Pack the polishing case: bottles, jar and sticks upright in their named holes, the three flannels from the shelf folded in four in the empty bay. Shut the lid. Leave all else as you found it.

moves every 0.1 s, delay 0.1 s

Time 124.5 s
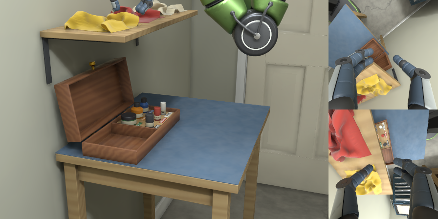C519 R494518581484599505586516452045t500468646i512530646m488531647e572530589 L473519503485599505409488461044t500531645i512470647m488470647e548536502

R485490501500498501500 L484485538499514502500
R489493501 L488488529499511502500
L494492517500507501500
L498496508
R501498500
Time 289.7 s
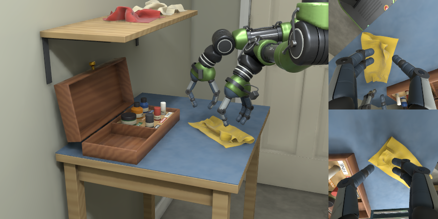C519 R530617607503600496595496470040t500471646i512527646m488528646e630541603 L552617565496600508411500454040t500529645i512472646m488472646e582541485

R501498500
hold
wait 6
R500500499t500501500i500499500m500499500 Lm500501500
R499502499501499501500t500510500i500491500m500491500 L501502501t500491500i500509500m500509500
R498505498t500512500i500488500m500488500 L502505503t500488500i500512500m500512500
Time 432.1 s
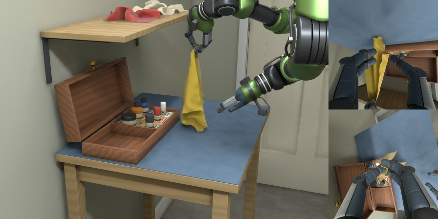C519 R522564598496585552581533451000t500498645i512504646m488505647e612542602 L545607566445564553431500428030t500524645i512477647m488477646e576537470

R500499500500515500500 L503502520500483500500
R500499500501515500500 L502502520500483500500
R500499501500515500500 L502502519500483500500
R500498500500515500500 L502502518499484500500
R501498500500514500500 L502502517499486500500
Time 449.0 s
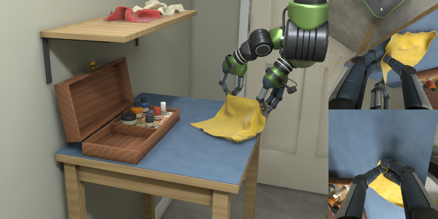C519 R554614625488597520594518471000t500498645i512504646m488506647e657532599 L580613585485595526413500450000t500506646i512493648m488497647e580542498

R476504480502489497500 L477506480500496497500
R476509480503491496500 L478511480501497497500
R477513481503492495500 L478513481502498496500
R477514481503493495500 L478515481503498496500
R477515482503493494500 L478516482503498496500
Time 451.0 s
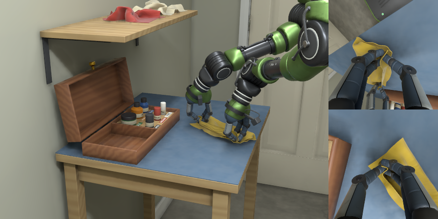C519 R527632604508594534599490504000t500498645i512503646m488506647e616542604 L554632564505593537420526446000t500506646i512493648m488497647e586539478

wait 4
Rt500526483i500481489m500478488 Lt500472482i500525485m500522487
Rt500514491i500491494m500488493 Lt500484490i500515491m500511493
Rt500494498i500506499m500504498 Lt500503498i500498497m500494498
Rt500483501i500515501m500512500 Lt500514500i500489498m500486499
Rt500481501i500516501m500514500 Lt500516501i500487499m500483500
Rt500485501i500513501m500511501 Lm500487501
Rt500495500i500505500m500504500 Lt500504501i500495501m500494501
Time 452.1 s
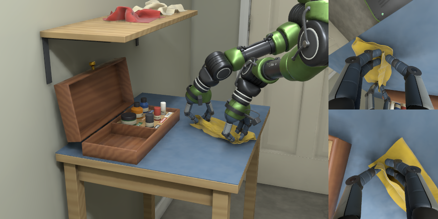C519 R527632604508594534599490504018t500482645i512517646m488517646e616542604 L553632564505593537420526446018t500519645i512483646m488484646e586539478

Ri500501500 Lm500499500
Ri500499500 Lt500499500m500501500
Li500501500
hold
Rt500503499i500498499m500498499
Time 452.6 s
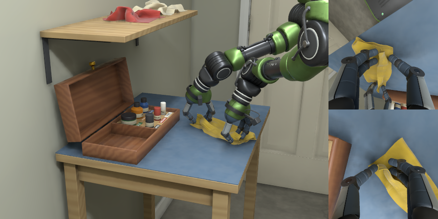C519 R527632604508594534599490504023t500479645i512519646m488519646e616542604 L553632564505593537420526446022t500520646i512480647m488481646e586539478

Rt500506498i500495499m500495499
Rt500508497i500494498m500494498
Rt500506498m500495499
Rt500502500i500498500m500498500
R497498498t500499502i500500501m500500501 L498498498
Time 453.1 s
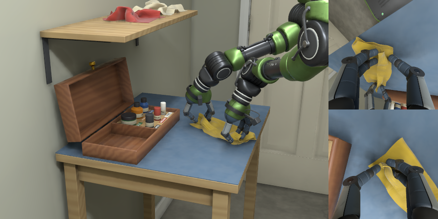C519 R527632604508594534599490504010t500487642i512514645m488514645e616542604 L553632564505593537420526446022t500520646i512481647m488481646e586539478

R492496494t500497502i500501501m500501501 L494496495
R485494490 L488495491
R480492486t500494501i500505501m500505501 L483494487
R478491485499501500500t500495501 L480493485
R485493490 L486494489
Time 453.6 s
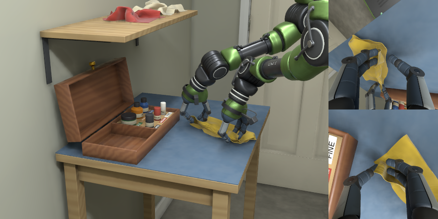C519 R522630600508594534599490504017t500482645i512516646m488516646e610542602 L549630561505593537420526446022t500520646i512481647m488481646e589539477

R493496495 L493497495
L499499499
hold
hold
hold
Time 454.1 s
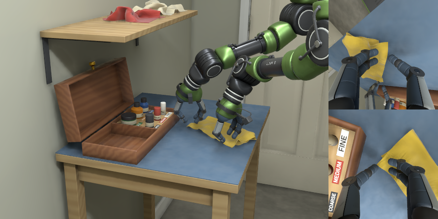C519 R519629599508594533599490503022t500480645i512519646m488519646e608542602 L546629559505593537420526446022t500520646i512481647m488481646e590539476

hold
hold
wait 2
R506498500499504501500t500494500i500505500m500506500 L499497501500503501500t500505500i500495500m500495500
R511497500498508502500t500491500i500509500m500509500 L495494501500507503500t500509500i500491500m500491500
R516495500497513503500 L492490502500512505500
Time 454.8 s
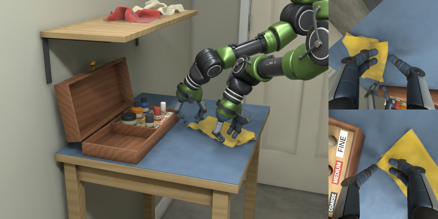C519 R520628599509594532600491500031t500475645i512523646m488523646e610542602 L545628559505593536418525449030t500524646i512477647m488477646e591539476

R520494499496516504500 L490488503500515506500
R523493499495518504500 L489487503500516507500
R524493499495519505500 L488487503500516508500
R524493500495519505500 L488487504500516508500
R523493500495519504500 L488487504500517508500
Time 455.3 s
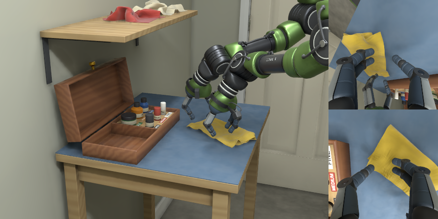C519 R529626598510597522597496474039t500471645i512528646m488528646e619542605 L540623561504594535406516469040t500529646i512472647m488472646e593538475

R523493500495519504500 L487486504500517507500
R524493499495519504500 L487486503500517507500
R524493499495518504500 L487486504501517507500
R524493499495518504500 L488487504501517507500
R523493500495519504500 L489489505501517507500
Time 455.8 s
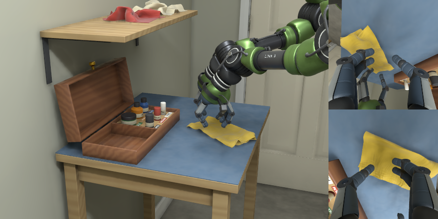C519 R539623598508599512586499449039t500471645i512528646m488528646e628541608 L534617562504594534400506495040t500529646i512472647m488472646e595538476

R523493500495519505500 L489492507500517506500
R524494500495519504500 L491498512500517504500
R524494499495519504500 L492503516500517502500
R524496498495518504500 L493507518501518501500
R524501497495517504500 L493509518500518501500
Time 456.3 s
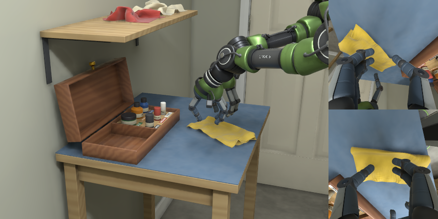C519 R549620597504600502568499426039t500471645i512528646m488528646e636539612 L530617568507594533402500521040t500529646i512472647m488472646e594539481

R521514493497513503500 L493509518500517501500
R516525490498508502500 L494508517500515500500
R510530492 L496507514501513500500
R505526495 L497505510501510500500
R502517497 L498503506500506500500
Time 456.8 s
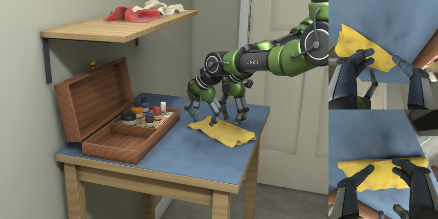C519 R555629595501600499558499419039t500471645i512528646m488528646e637539614 L528621574514594531409500542040t500529646i512472647m488472646e590541488

L499501502500503500500
L501500500
hold
hold
hold
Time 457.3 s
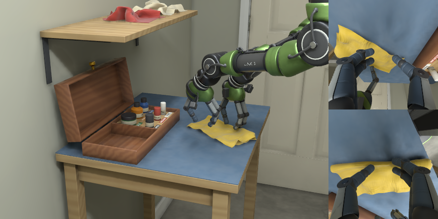C519 R555631594501600499559499419039t500471645i512527646m488528646e636539614 L528621575515594531410500544040t500529646i512472647m488472646e589541489

hold
R501501500t500499501i500501501
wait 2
R501502500
Ri500502500
R501501501t500498500
hold
Ri500503501
hold
Ri500503501
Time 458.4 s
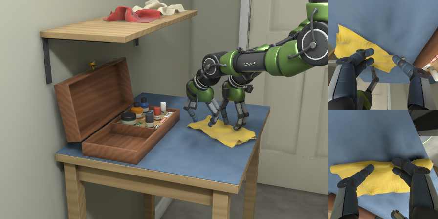C519 R555632594501600499559498419040t500471646i512527646m488528646e636539614 L528621575515594531410500544040t500529646i512472647m488472646e589541489

Rt500499500i500503501
hold
Ri500503501
R501502500i500503501
Rt500500499
Rt500501500i500499500
R500500499
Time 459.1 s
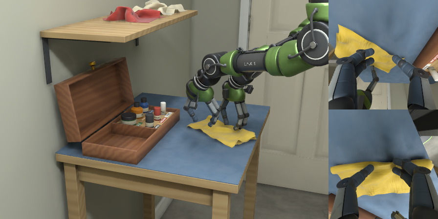C519 R555632594501600499559498419041t500471645i512529647m488528646e636539614 L528621575515594531410500544040t500529646i512472647m488472646e589541489

R500501499i500498499
R501502499
hold
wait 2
Rt500504500i500496500m500496500
R500500500t500508500i500493500m500492500
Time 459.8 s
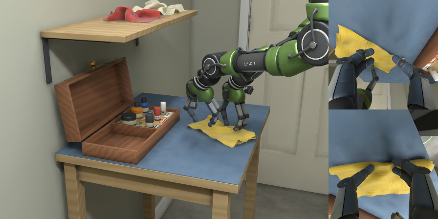C519 R555633594501600499559499419038t500472646i512527646m488527646e636539613 L528621575515594531410500544040t500529646i512472647m488472646e589541489

R500501500t500511497i500492498m500492498
R500502500t500521492i500484495m500484495
R501502500t500527487i500478492m500478492
R501502500t500521490
R501502500t500511496i500489497m500488497
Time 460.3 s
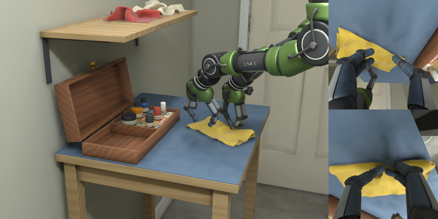C519 R555634594501600499558498419000t500499636i512506640m488506641e635539613 L528621575515594531410500544040t500529646i512472647m488472646e589541489

R501502500t500483510i500511506m500511506
R501502500
R501499500t500485507
Rt500492503i500505502m500507502
Rt500493502i500504501m500505502
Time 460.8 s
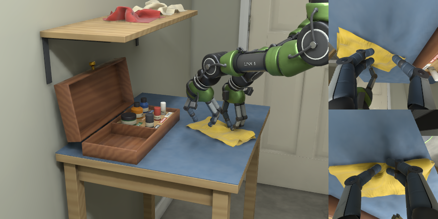C519 R555634594501600499558499419013t500485644i512516646m488515646e635539613 L528621575515594531410500544040t500529646i512472647m488472646e589541489

Rt500494501i500502500m500504501
R500501500t500494501i500501500m500504501
Rt500495502
Rt500496502
hold
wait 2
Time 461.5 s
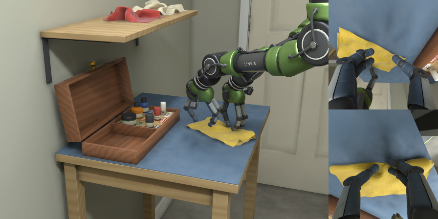C519 R555633594501600499558499419018t500482646i512517646m488518647e635539613 L528621575515594531410500544040t500529646i512472647m488472646e589541489

hold
R500495500498500499500m500501500
R500490500497500498500t500495501
R500490500497500498500t500497500m500499500
Rt500502499m500498500
Rt500504499
hold
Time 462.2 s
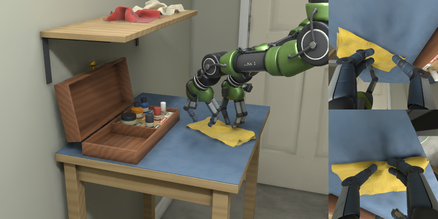C519 R555631594503600496558495419021t500479646i512517646m488518647e637539613 L528621575515594531410500544040t500529646i512472647m488472646e589541489

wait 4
R501500499
hold
hold
hold
R497498500t500492500i500509500m500508500
R494497501t500483500i500517500m500517500
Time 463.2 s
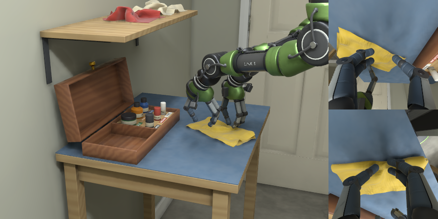C519 R555631594503600496558495419021t500480646i512519646m488519647e636539613 L528621575515594531410500544040t500529646i512472647m488472646e589541489

R494497501
hold
hold
hold
hold
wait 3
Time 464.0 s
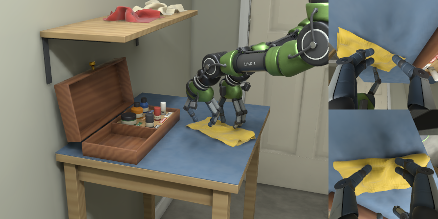C519 R554630594503600496558495419052t500465646i512534646m488534647e636539612 L528621575515594531410500544040t500529646i512472647m488472646e589541489

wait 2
R501503500
R501507499
R500509499
R500508499
R500505500
hold
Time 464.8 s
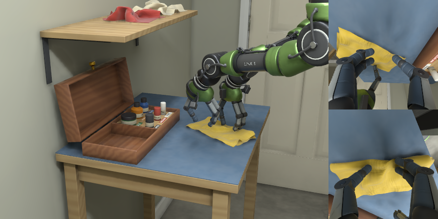C519 R554633594503600496558495419052t500465646i512534646m488534647e634539612 L528621575515594531410500544040t500529646i512472647m488472646e589541489

hold
hold
R501501499
R501502499
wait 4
R500502500
hold
hold
hold
Rt500508500i500492500m500491499
Rt500512500i500488500m500488499
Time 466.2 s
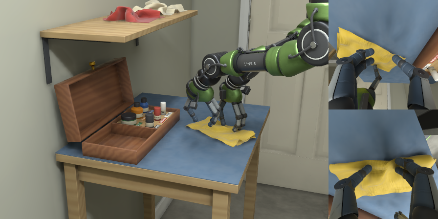C519 R554633594502600496558496419051t500466645i512534646m488534647e634539612 L528621575515594531410500544040t500529646i512472647m488472646e589541489

R501502499i500488500m500488500
Rt500508500i500493500m500494500
Rt500511497i500493498m500493498
Rt500522492i500485495m500485495
Rt500528487i500479492m500479492
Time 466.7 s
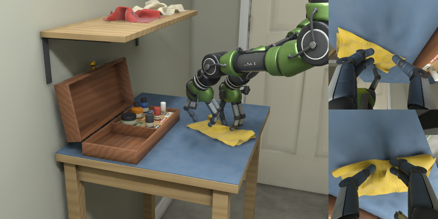C519 R553633594502600496558495419023t500480644i512520646m488519645e634539612 L528621575515594531410500544040t500529646i512472647m488472646e589541489

R501501500t500521490i500482493m500482493
R500501500t500509497i500489497m500489497
R500502500t500503501i500494499m500493499
Rt500498503i500497501m500498501
Rt500497503i500499501m500499501
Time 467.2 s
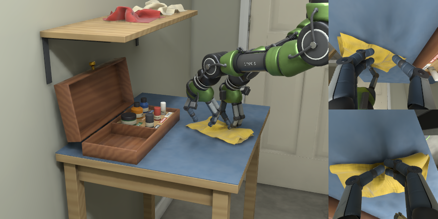C519 R554634594503600496558495419000t500494640i512510643m488509644e634539612 L528621575515594531410500544040t500529646i512472647m488472646e589541489

Rt500496503i500500502m500501501
R500501500500500500500t500497502i500501502
Rt500497502m500502501
R501501500t500496502i500502501
Rm500502501
Rt500496502i500503501
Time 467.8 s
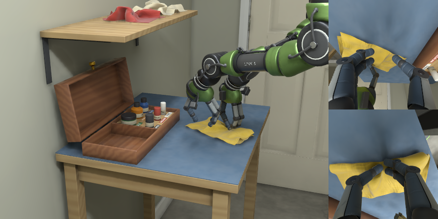C519 R554634594503600496558495419003t500490643i512511645m488511645e634539611 L528621575515594531410500544040t500529646i512472647m488472646e589541489

Rt500496502m500502501
hold
Rt500496502i500502501
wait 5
R501496500
R501490500
R501485500i500501501
R500484500
